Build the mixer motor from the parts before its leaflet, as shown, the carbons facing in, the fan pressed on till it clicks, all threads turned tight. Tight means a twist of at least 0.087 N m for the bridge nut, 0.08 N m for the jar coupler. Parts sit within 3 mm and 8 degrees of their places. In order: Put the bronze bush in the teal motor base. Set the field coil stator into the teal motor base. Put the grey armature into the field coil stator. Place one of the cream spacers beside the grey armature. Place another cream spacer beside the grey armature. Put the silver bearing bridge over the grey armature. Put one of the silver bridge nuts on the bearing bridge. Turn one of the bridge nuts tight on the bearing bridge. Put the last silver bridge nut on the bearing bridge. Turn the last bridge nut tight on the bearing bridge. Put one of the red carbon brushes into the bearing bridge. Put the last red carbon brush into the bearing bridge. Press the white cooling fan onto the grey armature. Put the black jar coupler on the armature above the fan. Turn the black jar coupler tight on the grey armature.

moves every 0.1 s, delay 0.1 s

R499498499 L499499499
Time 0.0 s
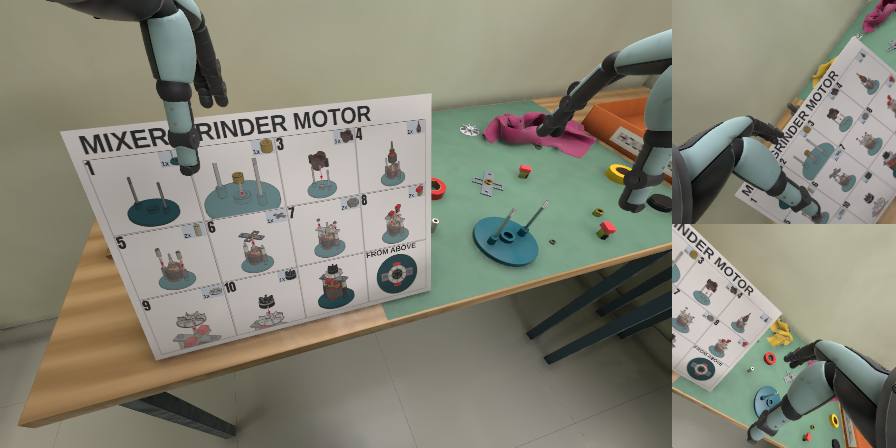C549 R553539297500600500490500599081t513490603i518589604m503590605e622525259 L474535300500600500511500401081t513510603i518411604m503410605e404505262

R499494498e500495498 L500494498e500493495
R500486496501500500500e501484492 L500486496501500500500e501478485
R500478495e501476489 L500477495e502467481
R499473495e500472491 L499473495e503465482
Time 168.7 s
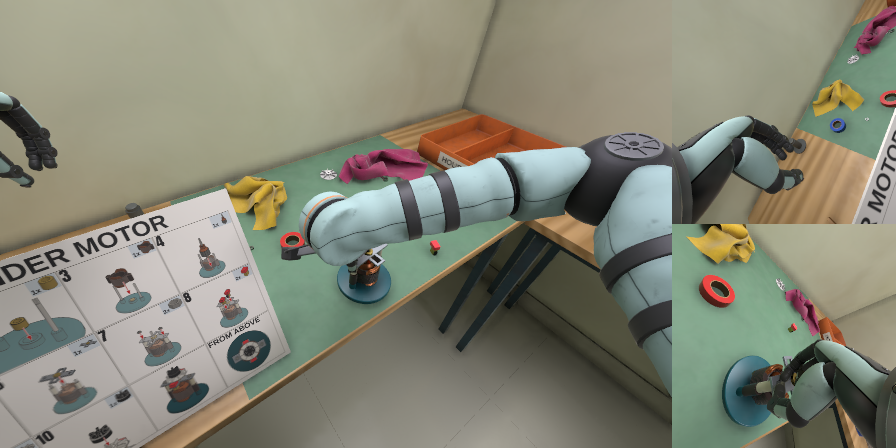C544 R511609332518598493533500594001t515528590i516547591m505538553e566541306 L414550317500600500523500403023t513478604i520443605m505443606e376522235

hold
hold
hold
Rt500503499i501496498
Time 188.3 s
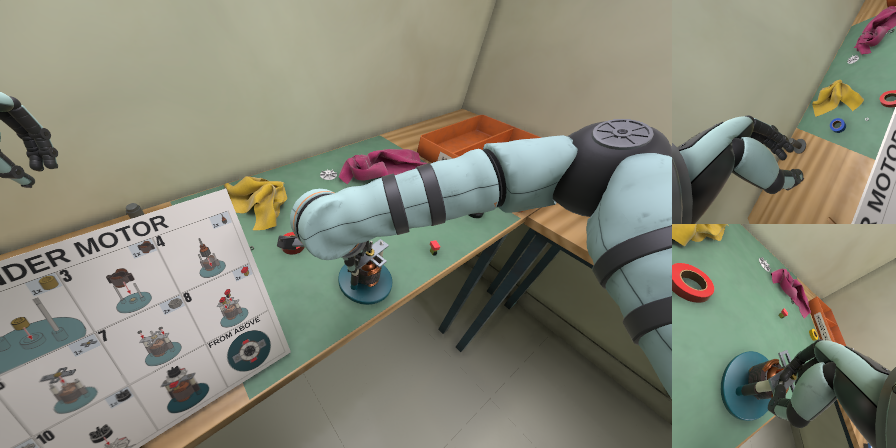C544 R512609332518598492541500591001t514528590i516546591m505537553e566541306 L414551317500600500523500403023t513478604i520443605m505443606e376522235

Rt502506498i501495497
Rt500502499i500498499
Rt500499500i500501500
Rt500498500
Rt500497500i500502500
Rt500497500i499503500
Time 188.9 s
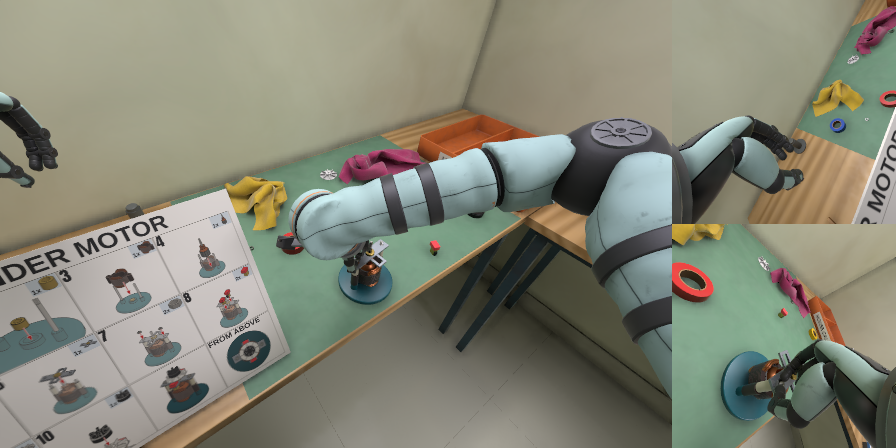C544 R512609332518598492541500591003t514526590i516547591m505537553e565541306 L414551317500600500523500403023t513478604i520443605m505443606e376522235

Rt500495500i499508500m500500501
Rt500498501i499509501m500499505
Ri499508501m500498506
Ri499506501m500499506
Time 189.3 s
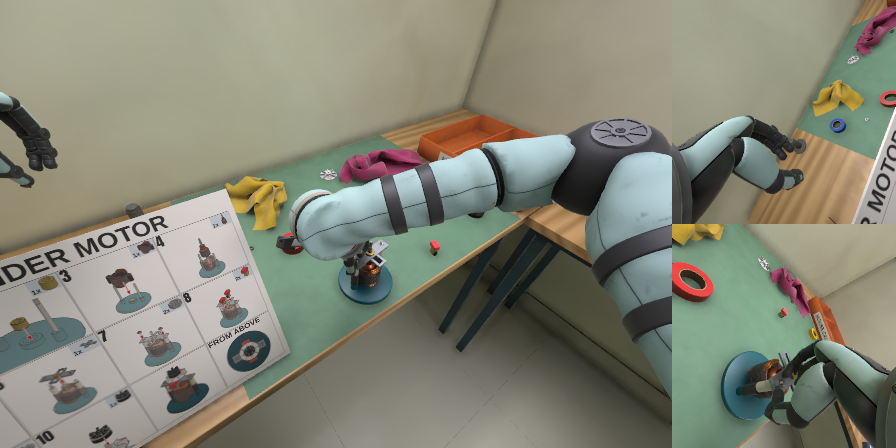C544 R512609332518598492541500591010t514523590i515555591m505536556e565541306 L414550317500600500523500403023t513478604i520443605m505443606e376522235

Rm500500505
hold
Ri500501501
Ri500500501m500501502
R502498500500497500500i500499501
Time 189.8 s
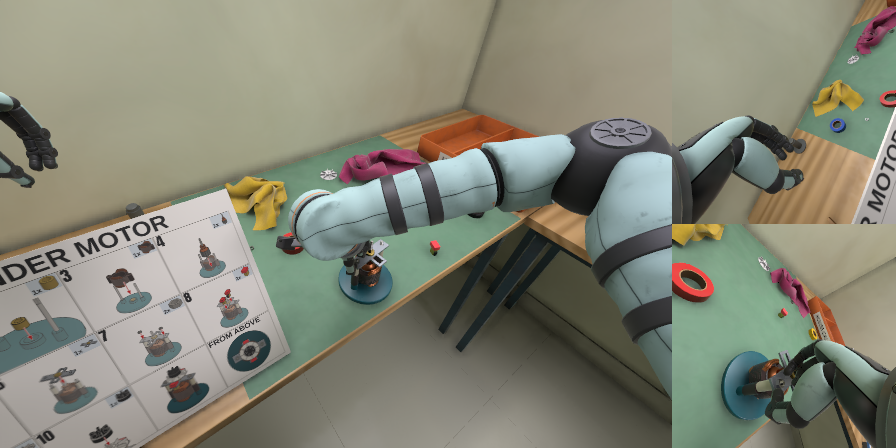C544 R512609332518598492541500591011t514523591i514558591m505536561e565541306 L414551317500600500523500403023t513478604i520443605m505443606e376522235

R501498500500484500500
R501499500500469500500i500498500m500502502
R501499499500460501500i500498500m500501501
R501498499500455501500m501500500
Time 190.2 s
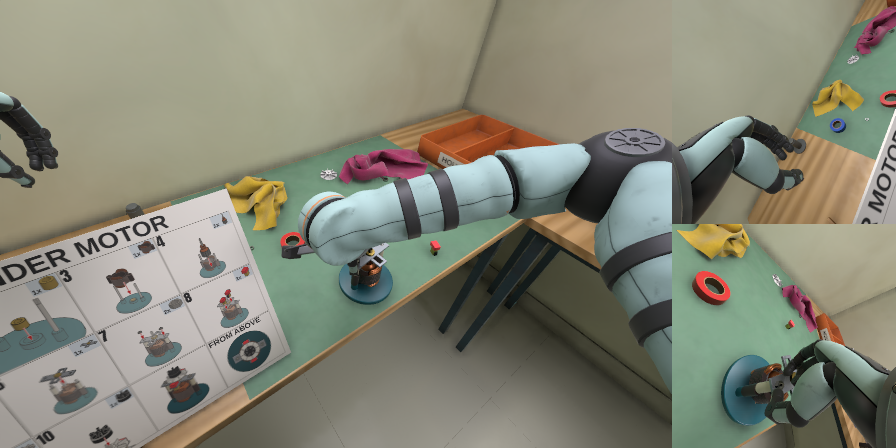C544 R512609332520598498510500600011t514523591i514557592m505537563e576547305 L414551317500600500523500403023t513478604i520443605m505443606e376522235

R500498499500451500500m500500499
R500499498500448500500
R500499498500448501500e540510482
R500499499500448501500
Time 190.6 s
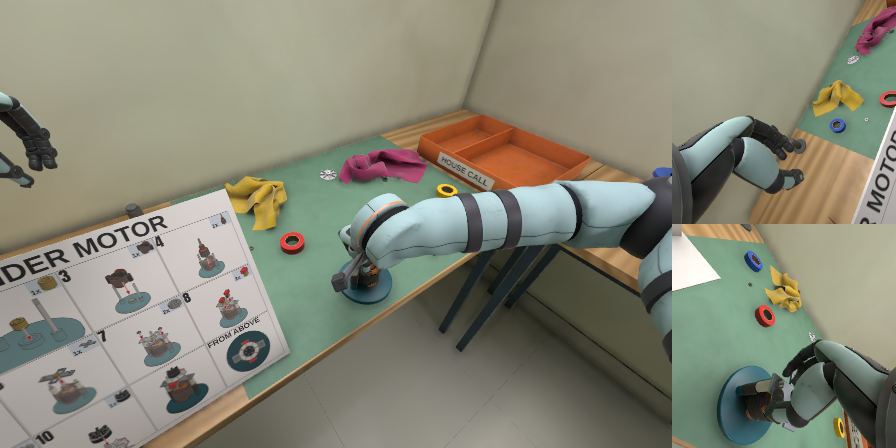C544 R512609333518598510447501585010t514523591i514556592m505537562e590554301 L414550317500600500523500403023t513478604i520443605m505443606e376522235

R500499499500450501500
R500498499500452502500
R500498500500456502500
R500498500500463502500
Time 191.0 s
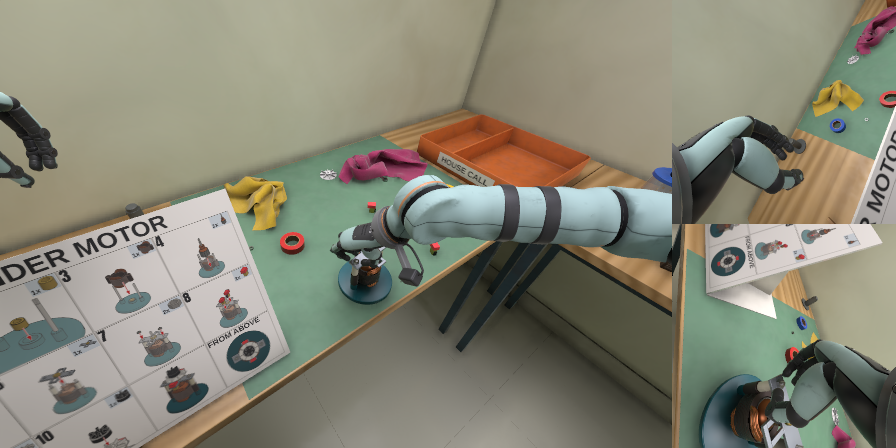C544 R511609333504598520401501517010t514524591i514556592m505537562e600555296 L414550317500600500523500403023t513478604i520443605m505443606e375522235

R499498499500479501500
R499498499500493501500
hold
hold
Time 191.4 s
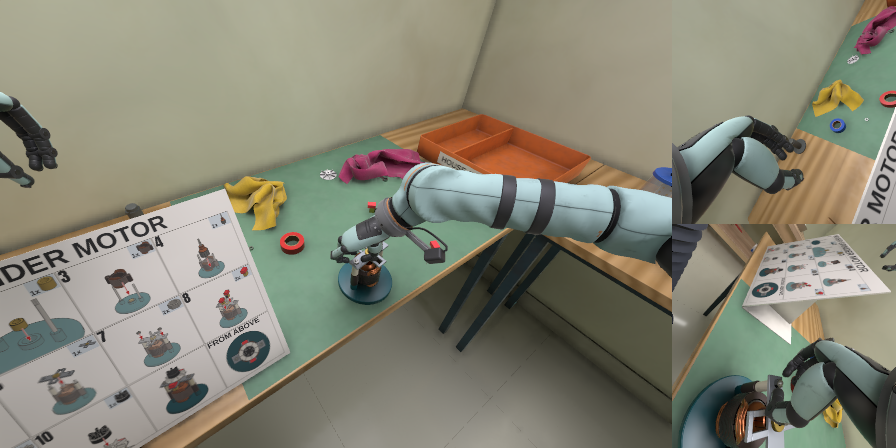C544 R510609333497598520401500490010t514524591i514556592m505537562e599557296 L414550317500600500523500403023t513478604i520443605m505443606e376522235

Rt501502500i501496500
Rt501504500i501494500
R501500499
Ri500494500
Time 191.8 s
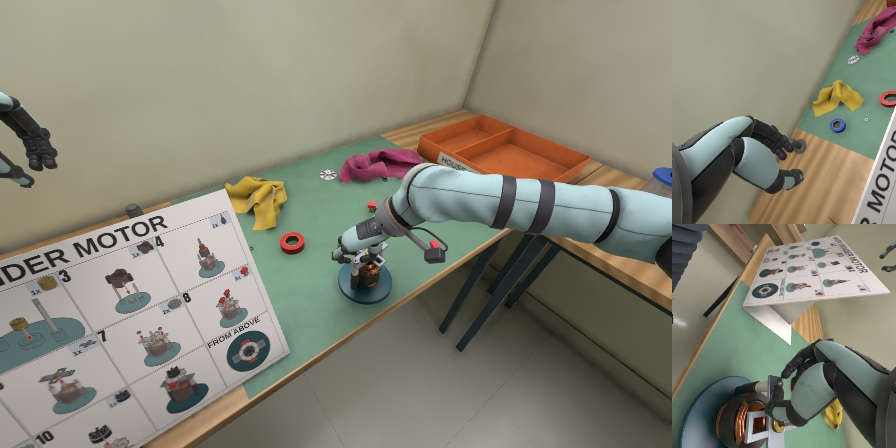C544 R510609333497598520401499490006t515526591i515552592m505537562e599557296 L414550317500600500523500403023t513478604i520443605m505443606e376522235

R501499499t500502500i501494500
Rt500497499
Ri501494499
Rt500500499i500498499
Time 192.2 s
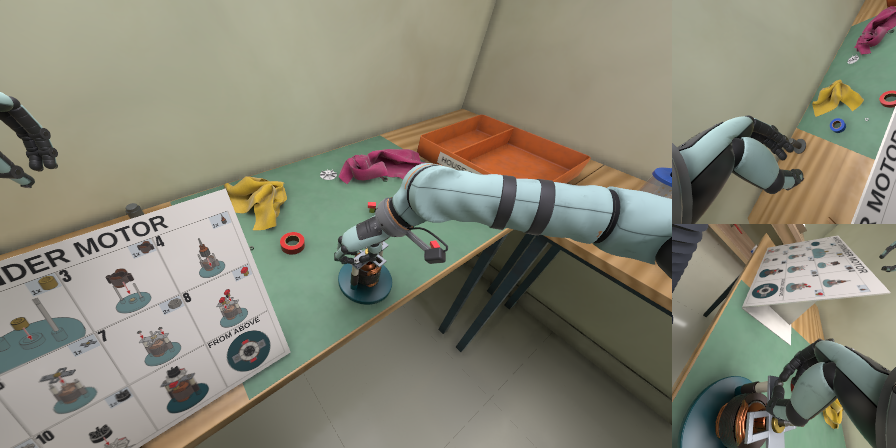C544 R510609333497598520401499490004t515525590i516546592m505537562e599557296 L414551317500600500523500403023t513478604i520443605m505443606e376522235

Rt500505498i500496497m500500499
Rt501508497i501494496m500500497
Rt500508497
Ri502493496m500500497
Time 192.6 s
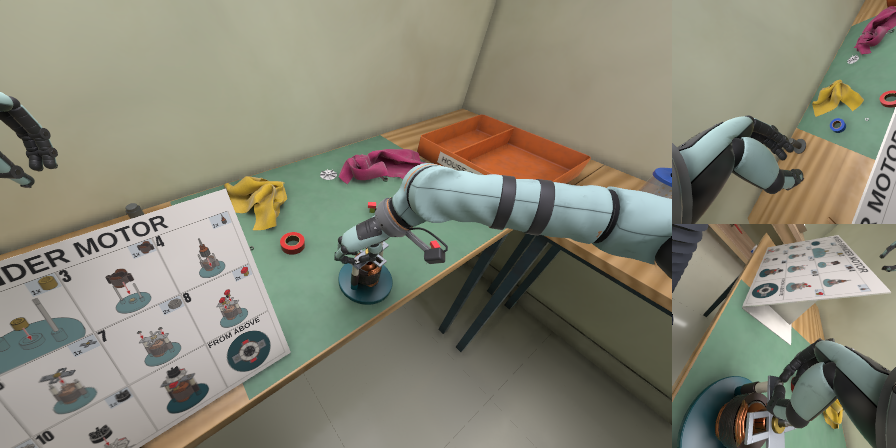C544 R511609333498598520401500490001t515527590i516546591m505537560e599557296 L414551317500600500523500403023t513478604i520443605m505443606e376522235

Rm500500497
R501500499i501492496
Rt501507498m500500497
hold
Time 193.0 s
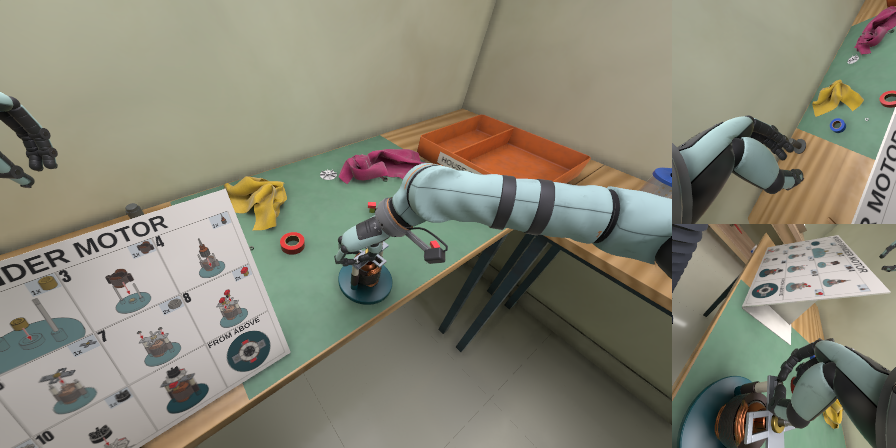C544 R511609333497598520401500490001t514528590i517546592m505537557e599557296 L414550317500600500523500403023t513478604i520443605m505443606e376522235

hold
Rt502507497i500492495m500500498
R501501499500503500500
R501501500500516500500
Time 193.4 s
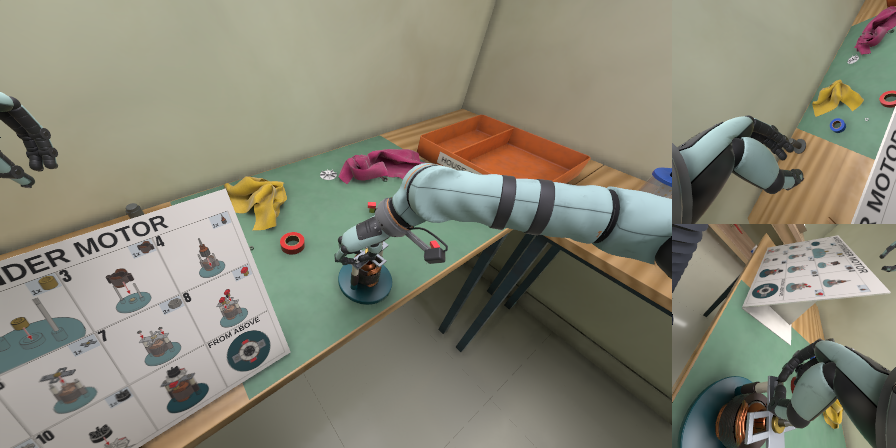C544 R511609333498598520400500492001t514528590i516546592m505537554e599557296 L414551317500600500523500403023t513478604i520443605m505443606e376522235

R502501500500530499500m500501498
R502501499500540500500
R502501499500546501500
R502501499500549501500
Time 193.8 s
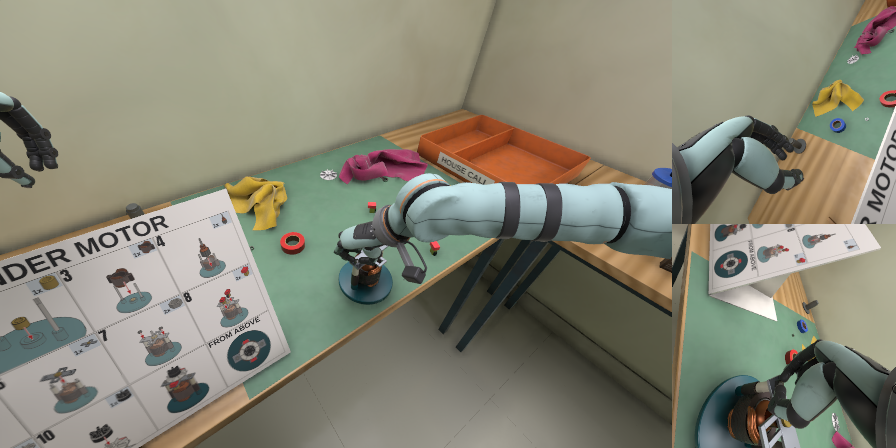C544 R511609333510598517412501547002t514528589i516546592m505538552e598552297 L414551317500600500523500403023t513478604i520443605m505443606e376522235

R503501499500551500500
R503501499500553500500
R502500498501553500500
R502500498501550500500
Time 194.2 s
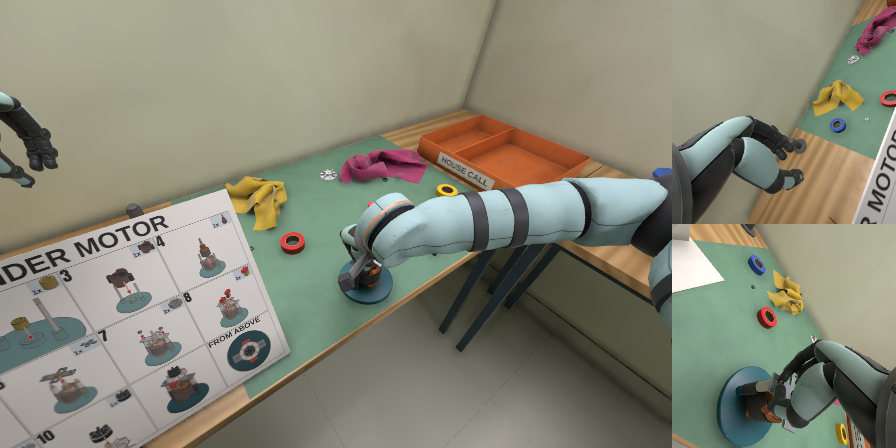C544 R512609333518598506462501593001t515528589i516546591m505538552e589551301 L414551317500600500523500403023t513478604i520443605m505443606e376522235

R502501499501547500500
R502500498500543499500
R501500498500537499500
R501500499501522499500
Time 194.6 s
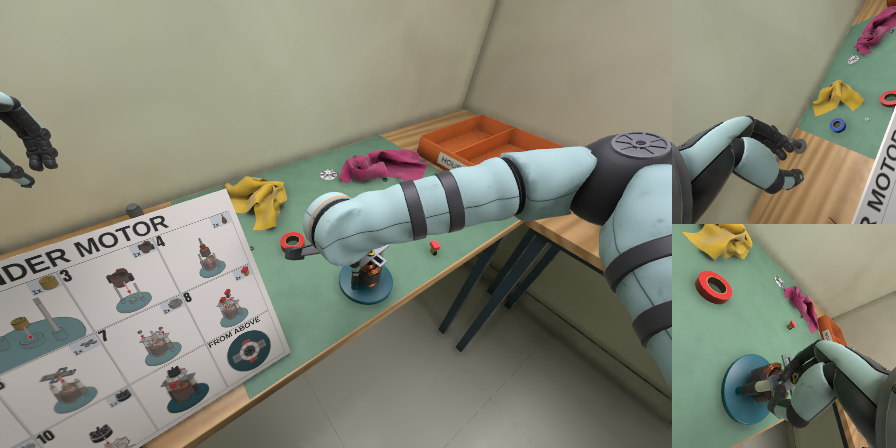C544 R513609332518598494529501596002t514528589i516546591m505538552e571544306 L414551317500600500523500403023t513478604i520443605m505443606e376522235

hold
R501500499500501500500t503507498
hold
Rt502505499i501494497
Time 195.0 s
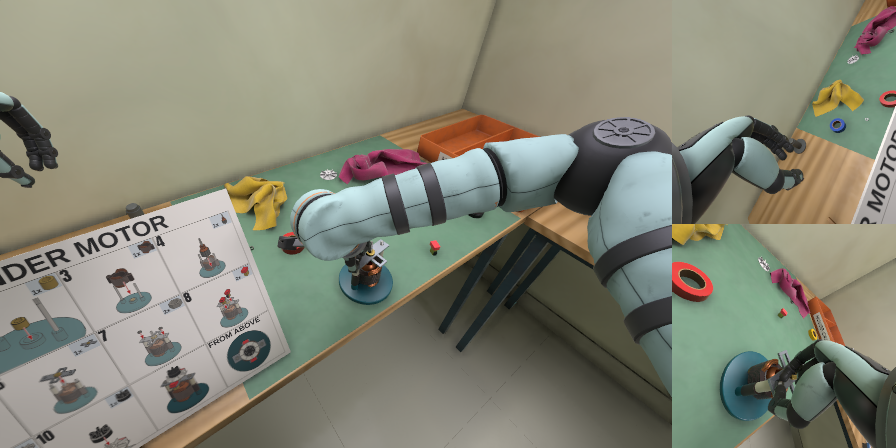C544 R513609332518598492541500591002t514528589i516546592m505538552e566541306 L414550317500600500523500403023t513478604i520443605m505443606e376522235

Rt500502499i500498499
Rt500499500i500501500
Ri500502500
Rt500498500i500503500
Rt500497500i500503500
Rt500494501i499508500m500499502
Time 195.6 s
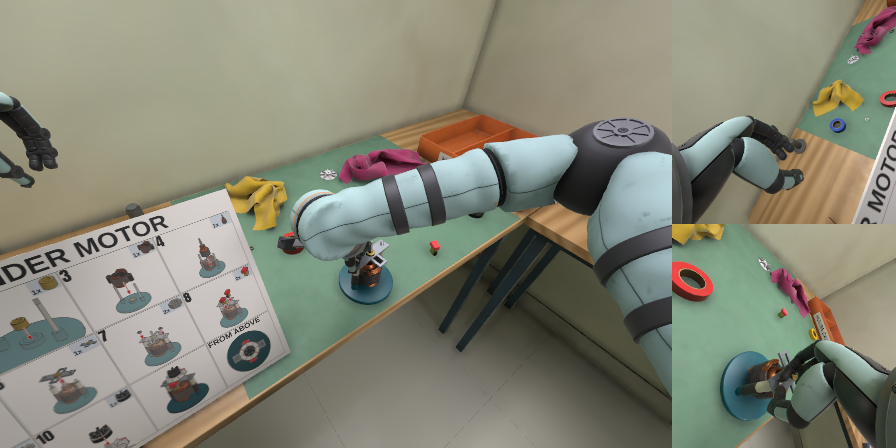C544 R513609332518598492541500591005t514526589i516548591m505538552e566541306 L414550317500600500523500403023t513478604i520443605m505443606e376522235

Rt500496501i498510501m500499505
Rt500499501i498509501m500498506
Rt501501500i499507501m500499506
Rm500500505
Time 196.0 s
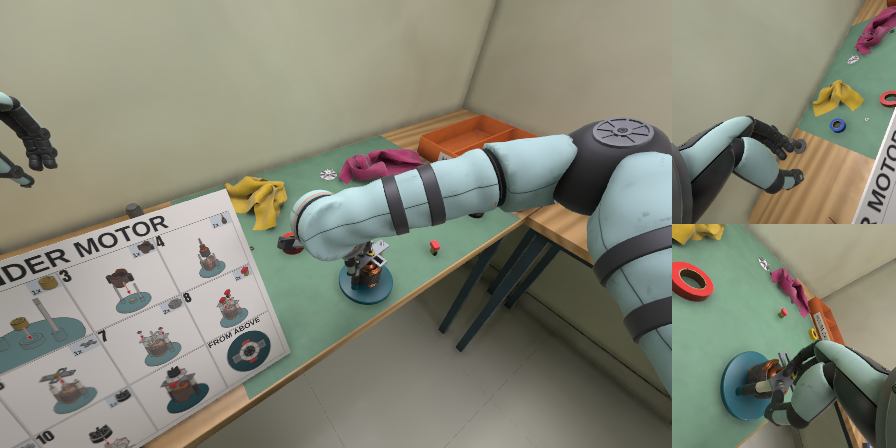C544 R513609332518598492541500591011t514523590i514557591m505536558e566541306 L414550317500600500523500403023t513478604i520443605m505443606e376522235

R501499499i499503501m500501504
Rt500501500i499501501m500500503
R502498500m500501503
R502498500500498500500i500499501
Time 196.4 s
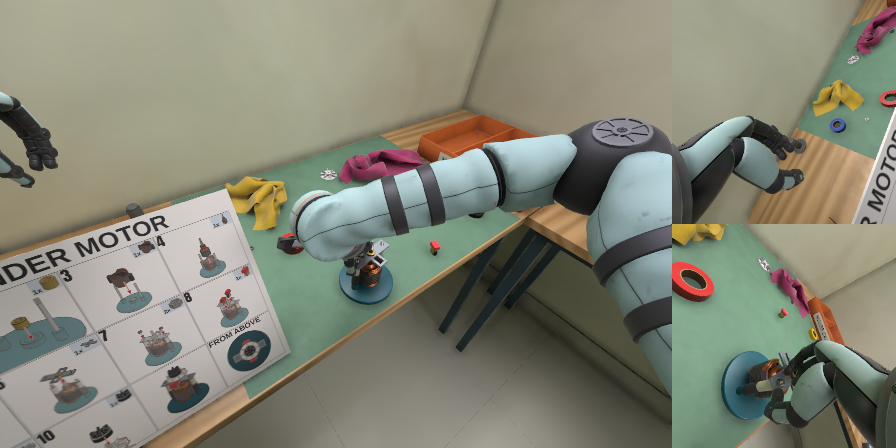C544 R513609332518598492541500591011t515523590i514559591m505536561e565541306 L414551317500600500523500403023t513478604i520443605m505443606e376522235

R502498500500485500500i500499501
R502499500500470500500i500498501
R501499499500461501500i500498500
R501499499500457501500i500498500m500500499
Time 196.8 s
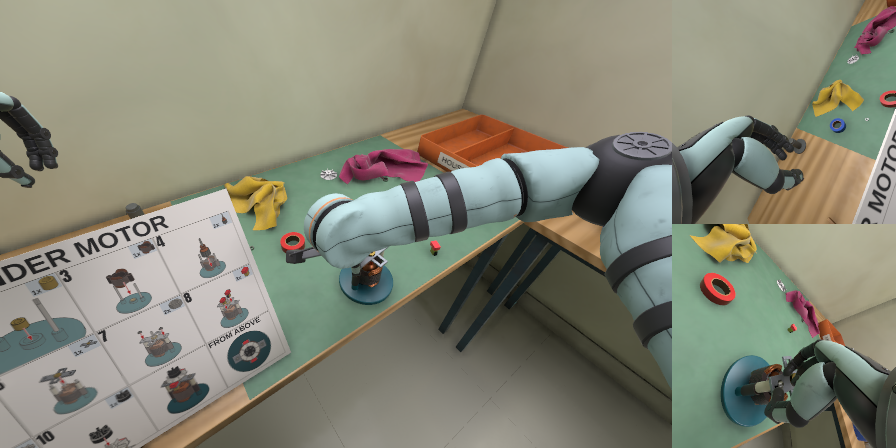C544 R513609332520598498511500599011t514524590i514557592m505537563e572544306 L414551317500600500523500403023t513478604i520443605m505443606e376522235

R501499499500453500500i500498499
R500498499500450500500
R500498499500449501500
R500499499500449501500
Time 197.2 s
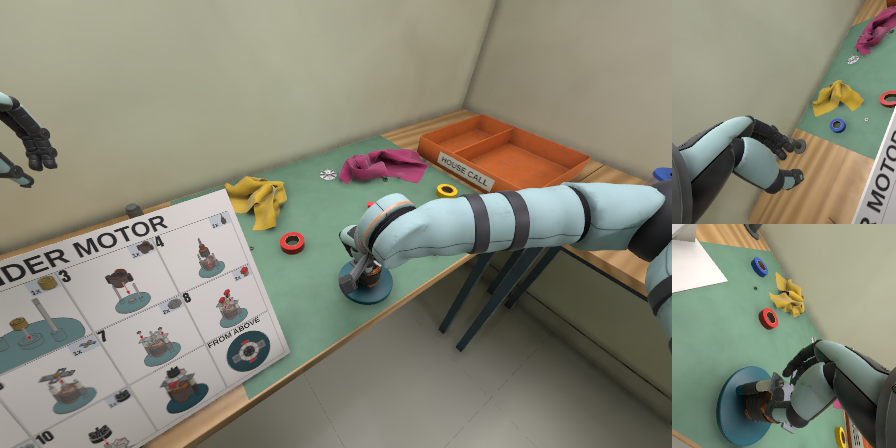C544 R512609332516598512435501576010t514524590i514555592m505537562e594554299 L414550317500600500523500403023t513478604i520443605m505443606e376522235

R500499499500451501500
R500499499500454501500
R500498500500459501500
R500498500500465502500
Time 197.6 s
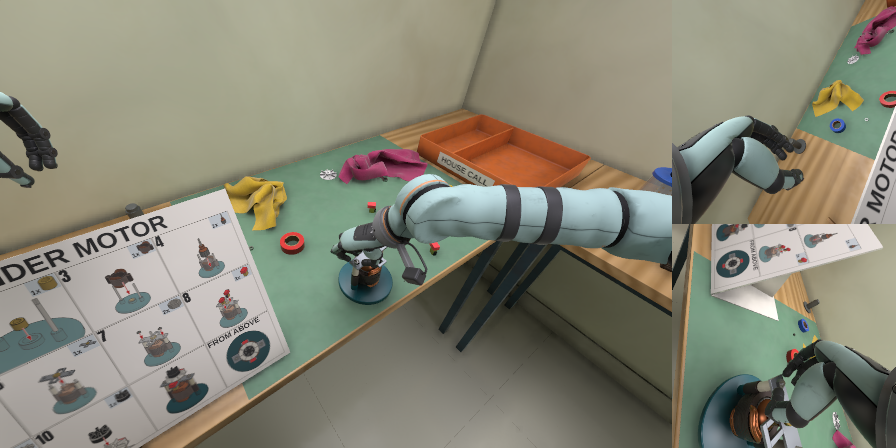C544 R511609332506598519403502523010t514524590i514556592m505537562e600555296 L414550317500600500523500403023t513478604i520443605m505443606e375522235

R500498499500479502500
R500498499500493501500
hold
hold
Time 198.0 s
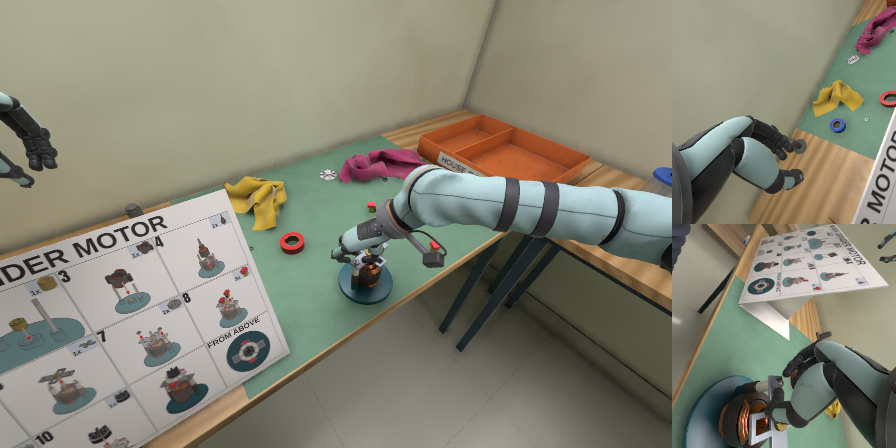C544 R511609333499598520400500497010t514524590i514555592m505537562e600557296 L414550317500600500523500403023t513478604i520443605m505443606e375522235

Rt500502500i500497500
Rt500504500i500495500
hold
Ri500495500
Rt500502500i500495500
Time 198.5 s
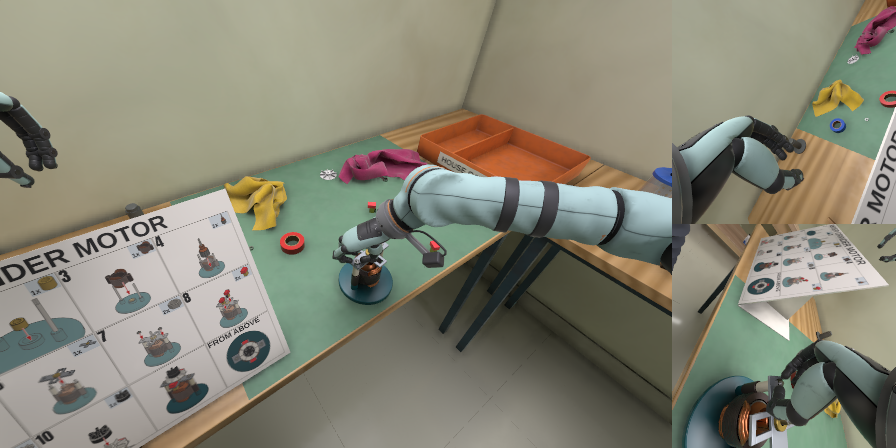C544 R511609333499598520400500497004t514527590i515551592m505537562e600557296 L414550317500600500523500403023t513478604i520443605m505443606e376522235

Ri501495500
Rt500497500i501495500
Rt500499500i500499500
Rt500502499i500497498m500500499
R501500499t501504499m500500497
Rt501504499i501496498
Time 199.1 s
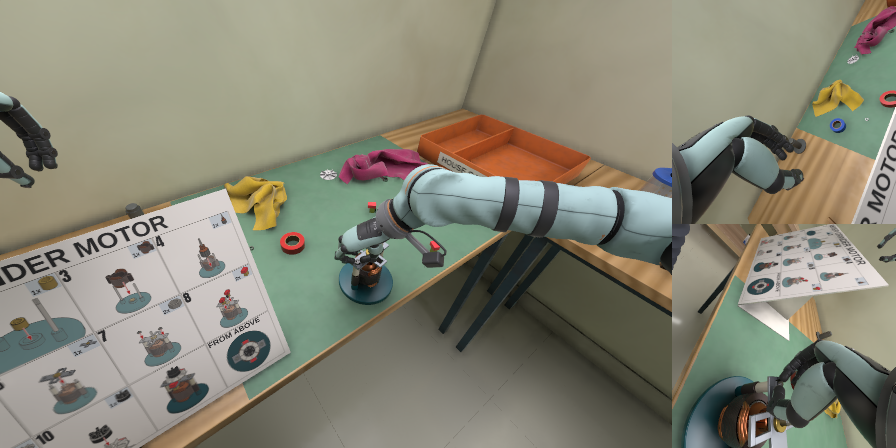C544 R511609333499598520400500497001t514528590i515547592m505537561e600557296 L414551317500600500523500403023t513478604i520443605m505443606e376522235

Rt501505499i501495498m500500497
Rt501505498m500500497
Rt501506498i501494497
R501500499i501493496m500500497
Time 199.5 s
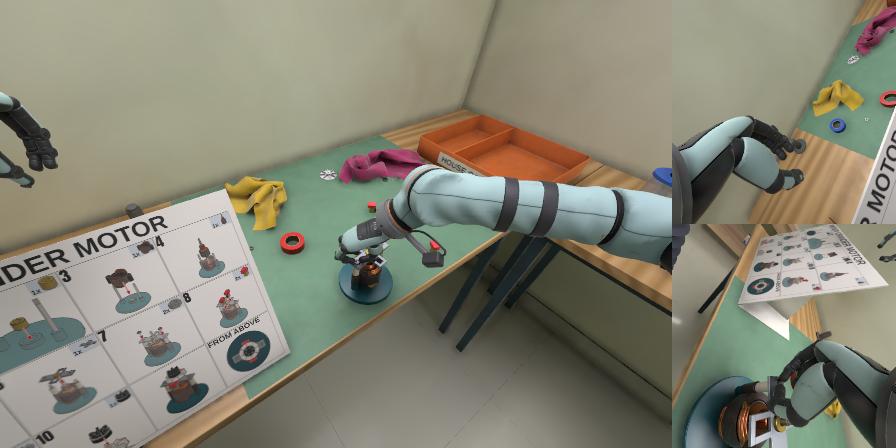C544 R511609333499598520400500497001t515528590i516547592m505537558e600557296 L414550317500600500523500403023t513478604i520443605m505443606e376522235

hold
Rt501507497i502492495m500500498
hold
R501500499500502500500m500501498
